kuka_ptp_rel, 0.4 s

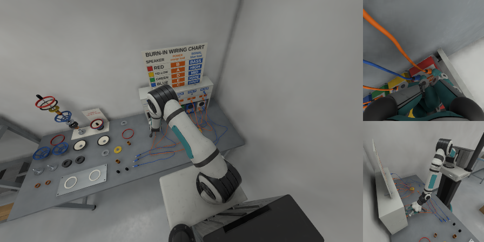R joints -21 59 102 34 -27 -16, 697 171 44, 69 -1 -72, 72 -1 69, 48, tips 0 39 62, -17 11 75, 17 23 147, -17 23 146, 12 1 76. Torso joints 780. Base. Camera 13 164 918, 57 -20 -80, -33 -94 0

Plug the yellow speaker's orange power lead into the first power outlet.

PTP_REL {A1 -0.38, A2 -1.52, A3 1.96, A4 0.05, A5 -0.44, A6 0.34}
GRIP(45.3)
